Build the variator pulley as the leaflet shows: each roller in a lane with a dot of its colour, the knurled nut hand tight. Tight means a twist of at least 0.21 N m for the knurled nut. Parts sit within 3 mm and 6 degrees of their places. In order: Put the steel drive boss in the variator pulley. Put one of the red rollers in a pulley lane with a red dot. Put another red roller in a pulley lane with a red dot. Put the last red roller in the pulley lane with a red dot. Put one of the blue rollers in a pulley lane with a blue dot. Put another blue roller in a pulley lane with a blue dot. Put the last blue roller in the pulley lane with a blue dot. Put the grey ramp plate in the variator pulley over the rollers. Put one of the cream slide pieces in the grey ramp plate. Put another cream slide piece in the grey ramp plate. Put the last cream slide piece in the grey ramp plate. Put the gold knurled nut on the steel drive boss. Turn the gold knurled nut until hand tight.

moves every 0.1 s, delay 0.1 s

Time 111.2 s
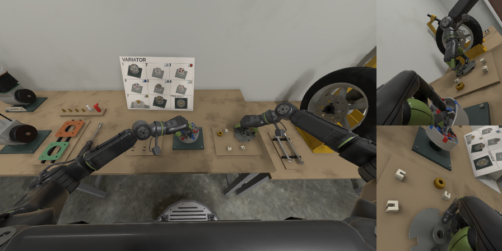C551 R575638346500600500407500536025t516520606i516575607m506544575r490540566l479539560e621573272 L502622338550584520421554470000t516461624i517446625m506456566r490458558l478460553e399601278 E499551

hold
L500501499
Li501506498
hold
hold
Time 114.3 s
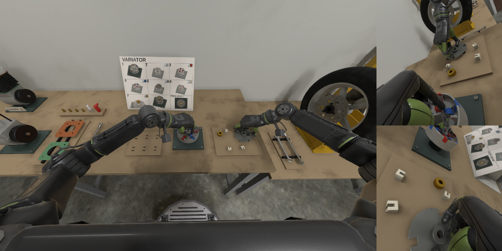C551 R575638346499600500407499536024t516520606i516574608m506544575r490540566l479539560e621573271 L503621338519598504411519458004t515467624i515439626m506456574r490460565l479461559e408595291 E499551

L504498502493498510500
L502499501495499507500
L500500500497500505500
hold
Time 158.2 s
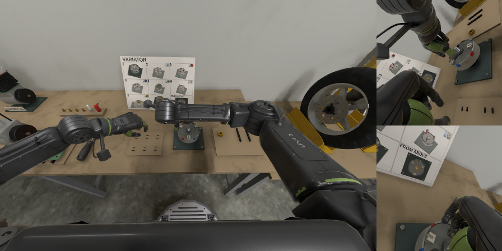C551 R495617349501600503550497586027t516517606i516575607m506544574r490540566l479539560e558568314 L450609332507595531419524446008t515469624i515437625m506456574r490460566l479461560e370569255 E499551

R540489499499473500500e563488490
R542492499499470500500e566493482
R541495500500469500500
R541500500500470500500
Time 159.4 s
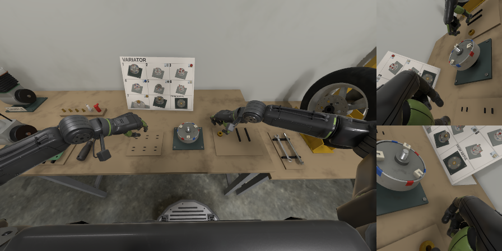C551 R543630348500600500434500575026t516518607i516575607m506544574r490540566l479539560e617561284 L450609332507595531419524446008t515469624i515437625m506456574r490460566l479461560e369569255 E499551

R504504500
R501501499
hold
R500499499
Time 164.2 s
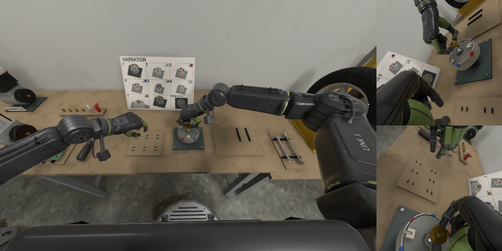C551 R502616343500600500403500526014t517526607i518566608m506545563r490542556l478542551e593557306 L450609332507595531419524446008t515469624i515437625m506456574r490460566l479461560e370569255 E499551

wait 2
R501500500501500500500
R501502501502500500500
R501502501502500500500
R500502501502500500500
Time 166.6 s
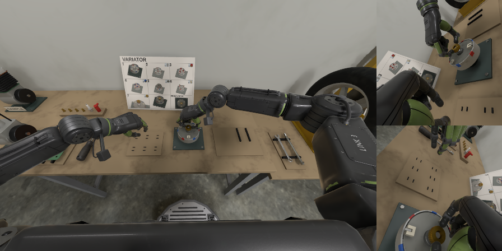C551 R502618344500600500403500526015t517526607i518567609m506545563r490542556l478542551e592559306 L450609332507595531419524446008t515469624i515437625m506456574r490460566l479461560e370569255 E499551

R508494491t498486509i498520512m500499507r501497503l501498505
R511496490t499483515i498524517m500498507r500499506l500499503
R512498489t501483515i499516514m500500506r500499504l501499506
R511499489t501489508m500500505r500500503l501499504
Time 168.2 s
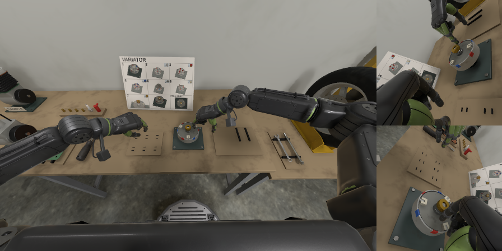C551 R519616339500600500403500526052t515500624i514590626m506543574r490540566l479539560e606557296 L450609332507595531419524446008t515469624i515437625m506456574r490460566l479461560e369569255 E499551

R493500487i501505499
R489499490
R486499495i500501500
R486499502
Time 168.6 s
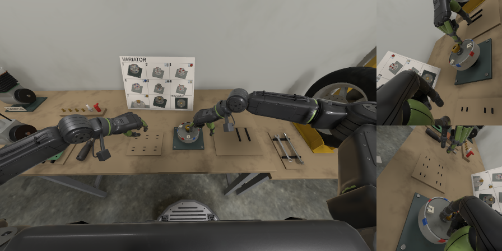C551 R514616336500600500403500526054t515499624i515594625m506543574r490540566l479539560e605557298 L450609332507595531419524446008t515469624i515437625m506456574r490460566l479461560e369569255 E499551

R488499507
R492499512
R497499516i498505499
R504499519
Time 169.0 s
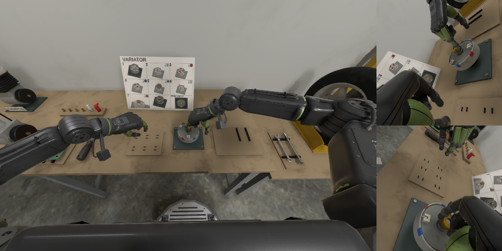C551 R510616340500600499403500524055t515499624i519595626m506543574r490540566l479539560e600558302 L450609332507595531419524446008t515469624i515437625m506456574r490460566l479461560e370569256 E499551

R511499519i496502499
R516499513i496495500
R520499505i496490501
R520500496i497488502
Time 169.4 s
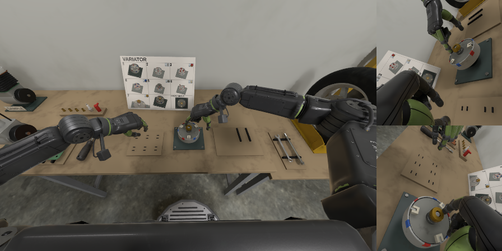C551 R515616345500600500403500526058t515500624i513602623m506543574r490540566l479539560e602558300 L450609332507595531419524446008t515469624i515437625m506456574r490460566l479461560e370569255 E499551

R516500489i500488502e511496492
R509499486i501496501
R504498485i502501500
R498500485i502503500
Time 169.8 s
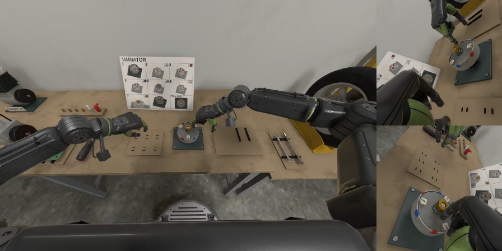C551 R519616340500600500403500526053t515500624i513591625m506543574r490540566l479539560e605557297 L450609332507595531419524446008t515469624i515437625m506456574r490460566l479461560e369569255 E499551

R493500487
R488499491
R486499495
R486499501
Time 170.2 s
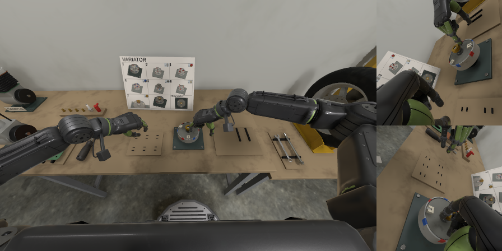C551 R515617336500600500403500526054t515499624i515594625m506543574r490540566l479539560e606557297 L450609332507595531419524446008t515469624i515437625m506456574r490460566l479461560e369569255 E499551

R488499507
R492499513i499503500
R497499516i498505499
R504499517
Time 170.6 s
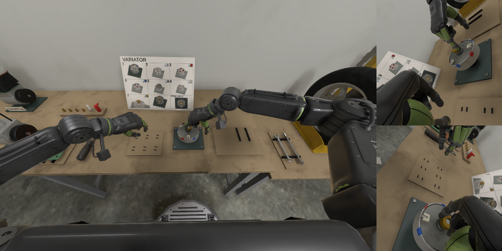C551 R510617340500600500403500525055t515499624i517596625m506543574r490540566l479539560e600558302 L450609332507595531419524446008t515469624i515437625m506456574r490460566l479461560e370569255 E499551

R510499516i496500500
R516499511
R520499504i497492502
R519499497i499489502
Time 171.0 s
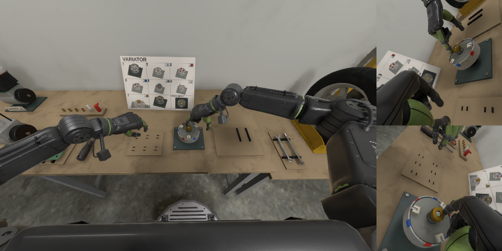C551 R515617344500600500403500526058t515499624i512602624m506543574r490540566l479539560e602558300 L450609332507595531419524446008t515469624i515437625m506456574r490460566l479461560e370569255 E499551

R516499490i501488502e511496492
R510499486i502494501
R504499485i502500500
R498500485i502503500
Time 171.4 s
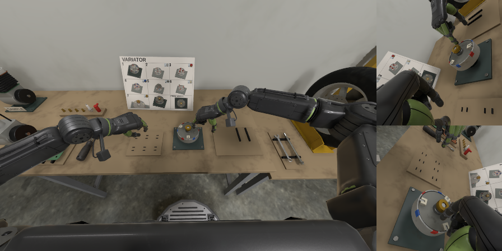C551 R519617339500600500403500526053t515499624i514591626m506543574r490540566l479539560e606557296 L450609332507595531419524446008t515469624i515437625m506456574r490460566l479461560e369569255 E499551

R493499487
R489499491
R486499496
R486499502
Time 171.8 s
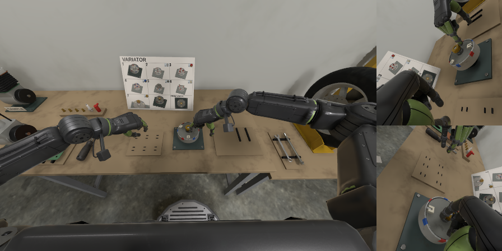C551 R515617336500600500403500526054t515499624i515594626m506543574r490540566l479539560e604557298 L450609332507595531419524446008t515469624i515437625m506456574r490460566l479461560e369569255 E499551

R488499507
R492499512
R497499516i497505499
R504499518i497505498
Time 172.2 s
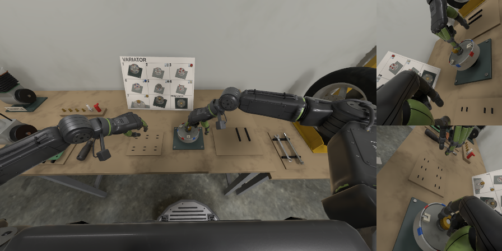C551 R510617340500600499403500524055t515499624i519595626m506543574r490540566l479539560e600558302 L450609332507595531419524446008t515469624i515437625m506456574r490460566l479461560e370569256 E499551

R511499518i494501499
R516499513i496495500
R520499505i496490502e509497494
R520499496i499488502e513496491
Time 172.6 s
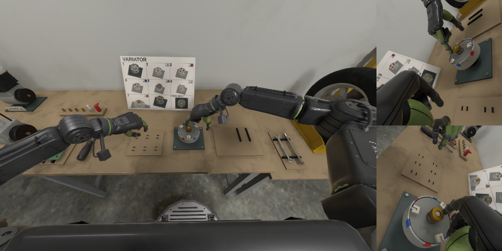C551 R514617344500600500403500525059t515499624i513603623m506543574r490540566l479539560e601559300 L450609332507595531419524446008t515469624i515437625m506456574r490460566l479461560e370569255 E499551

R516499489i500488502
R509499486i501495501
R504500485i502501500
R498500486i502503500
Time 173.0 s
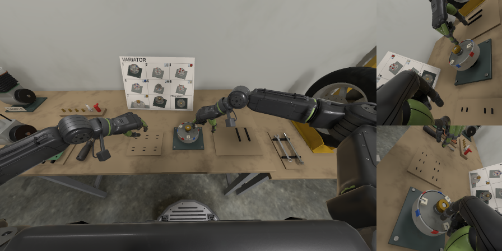C551 R519617340500600500403500526053t515500624i513591625m506543574r490540566l479539560e605558297 L450609332507595531419524446008t515469624i515437625m506456574r490460566l479461560e369569255 E499551

R493499487
R488499491
R485499496
R481499502
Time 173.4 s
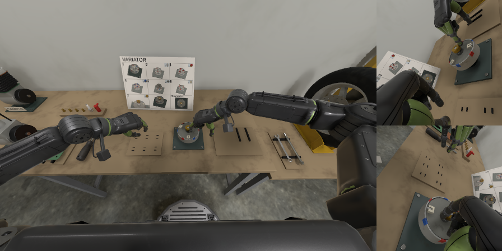C551 R515617336500600500403500526054t515499624i515594625m506543574r490540566l479539560e606558297 L450609332507595531419524446008t515469624i515437625m506456574r490460566l479461560e369569255 E499551

R479499506i500501500
R486499506i499504500
Ri499504500
Ri500501500
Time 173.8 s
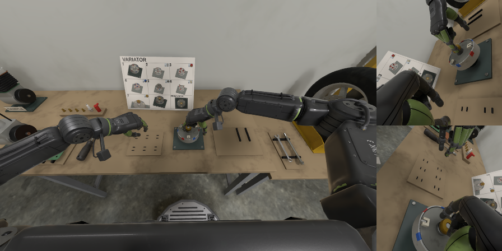C551 R509617338500600500403500526055t515499624i515595626m506543574r490540566l479539560e600558301 L450609332507595531419524446008t515469624i515437625m506456574r490460566l479461560e370569255 E499551

hold
R502499500i500499500
R505499505
R508499510e501496500
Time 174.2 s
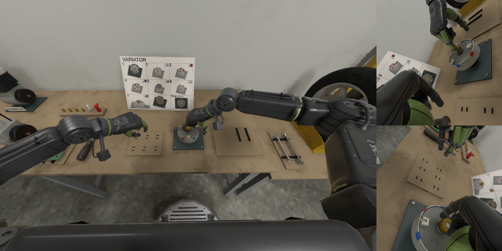C551 R509617339500600500403500526055t515499624i516595625m506543574r490540566l479539560e600559302 L450609332507595531419524446008t515469624i515437625m506456574r490460566l479461560e370569255 E499551

R510499514e501496500
R513499515i498496500e501501499
R516499510i497491501
R519499504i497488502
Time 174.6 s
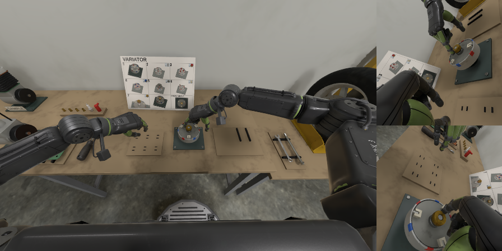C551 R513617344500600500403500525059t515499624i514604623m506543574r490540566l479539560e601558301 L450609332507595531419524446008t515469624i515437625m506456574r490460566l479461560e370569255 E499551

R519500496i500485503
R516500489i502486502
R509499486i502495501
R504499485i501503500
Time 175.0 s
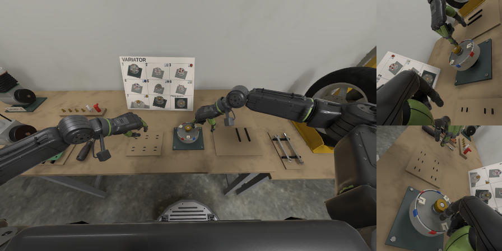C551 R519617341500600500403500526051t515500624i514588626m506543574r490540566l479539560e605558297 L450609332507595531419524446008t515469624i515437625m506456574r490460566l479461560e369569255 E499551

R498499485i501506500
R493499487
R488499491
R486499495
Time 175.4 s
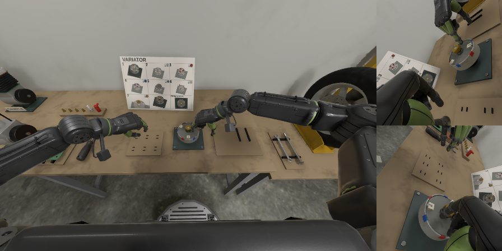C551 R516617336500600500403500526054t515499624i515594626m506543574r490540566l479539560e606558297 L450609332507595531419524446008t515469624i515437625m506456574r490460566l479461560e369569255 E499551

R486499501
R488499507e487499510
R492499512e488498509
R497499516e492499506
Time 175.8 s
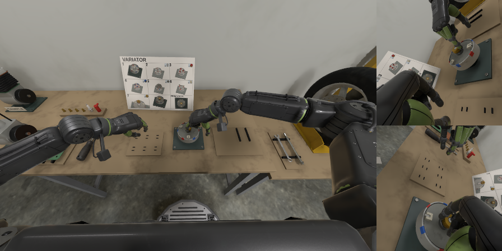C551 R511617338500600500403500525053t515499624i518592626m506543574r490540566l479539560e601558301 L450609332507595531419524446008t515469624i515437625m506456574r490460566l479461560e370569255 E499551

R504499517i497504499
R511499517i497500499
R517499512i496495500
R520499505i496490501
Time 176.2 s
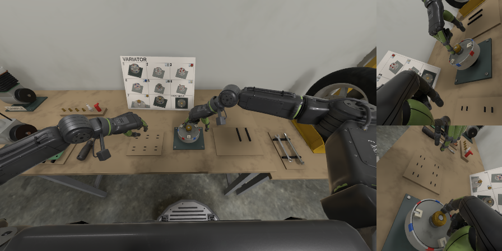C551 R513617344500600500403500525060t515499624i516605623m506543574r490540566l479539560e601558301 L450609332507595531419524446008t515469624i515437625m506456574r490460566l479461560e370569255 E499551

R519500496i497486502
R516500489i500485503
R510499485i501492502
R504499485i502500501
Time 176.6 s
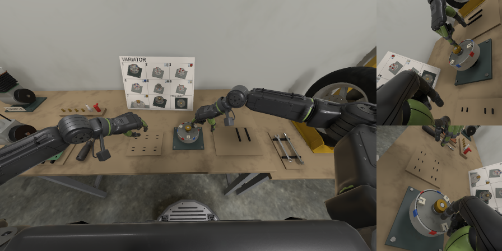C551 R519617341500600500403500526052t515500624i513590625m506543574r490540566l479539560e605558297 L450609332507595531419524446008t515469624i515437625m506456574r490460566l479461560e369569255 E499551

R498500486i502504500
R493499487
R489499490
R486499496i500501500
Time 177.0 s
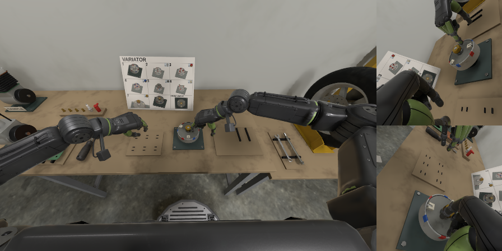C551 R517617336500600500403500526054t515499624i515593626m506543574r490540566l479539560e606558296 L450609332507595531419524446008t515469624i515437625m506456574r490460566l479461560e370569255 E499551

R486499502
R488499507e487497510
R492499512
R497499516i498504499
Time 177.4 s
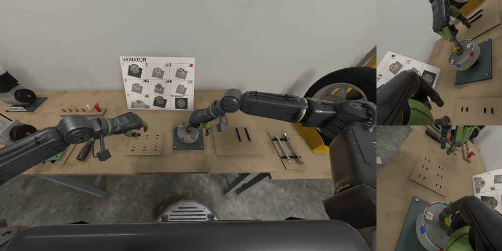C551 R511618338500600500403500525053t515499624i517592626m506543574r490540566l479539560e601558301 L450609332507595531419524446008t515469624i515437625m506456574r490460566l479461560e370569255 E499551

R504499517i497504499
R510499516
R516499511i496496500
R519499504i497492501
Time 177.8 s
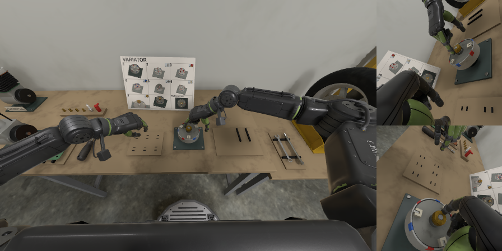C551 R512618344500600500403500525058t515499624i515602624m506543574r490540566l479539560e600559301 L450609332507595531419524446008t515469624i515437625m506456574r490460566l479461560e370569255 E499551

R519499496i499489502
R516499489i501489502
R510499486i502494501
R504499485i502500500
